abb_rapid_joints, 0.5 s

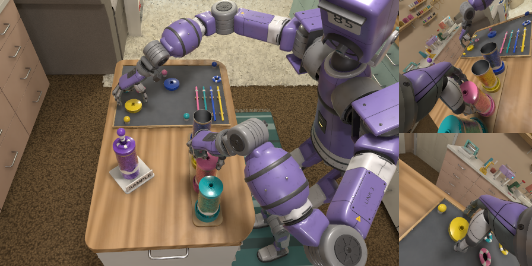R joints 107 51 -94 78 63 -51 45, 642 -308 49, -1 0 -100, 99 -11 -1, 78, tips 15 -1 124, 23 92 125, 6 93 125, -10 40 66. L joints 88 47 -53 121 73 -78 16, 456 79 156, 0 0 -100, -64 77 0, 58, tips 15 -8 124, 24 -80 125, 6 -81 125, -10 -43 56. Torso joints 455. Base. Camera 622 542 849, -18 -62 -76, -97 23 5
T_ROB_R: MoveAbsJ [106.9,51.2,-94.5,78.5,63.0,-51.1,44.6], vmax, fine, tool0;
T_ROB_R: g_MoveTo 78.4;
T_ROB_R: Set_thumb [14.8,-0.7,124.3];
T_ROB_R: Set_index [23.5,92.1,125.1];
T_ROB_R: Set_middle [6.4,93.4,124.8];
T_ROB_R: Set_ring [-10.0,40.3,66.0];
T_ROB_L: MoveAbsJ [87.6,46.6,-52.9,121.3,73.2,-78.1,16.0], vmax, fine, tool0;
T_ROB_L: g_MoveTo 57.9;
T_ROB_L: Set_thumb [15.1,-7.8,124.2];
T_ROB_L: Set_index [24.4,-80.5,125.3];
T_ROB_L: Set_middle [6.2,-81.0,125.1];
T_ROB_L: Set_ring [-10.3,-43.5,56.0];
Set_torso [455.2];
Set_base [0.0,0.0,0.0];

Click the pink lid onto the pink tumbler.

T_ROB_R: MoveAbsJ [104.3,50.7,-94.6,77.2,61.3,-48.8,45.6], vmax, fine, tool0;
T_ROB_R: g_MoveTo 59.6;
T_ROB_R: Set_thumb [14.8,9.1,124.3];
T_ROB_R: Set_index [23.5,80.7,125.1];
T_ROB_R: Set_middle [6.3,83.3,124.9];
T_ROB_R: Set_ring [-10.0,40.3,65.9];
T_ROB_L: MoveAbsJ [87.5,46.6,-53.0,121.2,73.2,-78.2,16.0], vmax, fine, tool0;
T_ROB_L: g_MoveTo 71.9;
T_ROB_L: Set_thumb [15.2,0.3,124.2];
T_ROB_L: Set_index [24.6,-89.5,125.3];
T_ROB_L: Set_middle [6.8,-90.6,125.1];
T_ROB_L: Set_ring [-10.3,-41.5,60.0];
Set_base [0.1,-0.2,0.0];
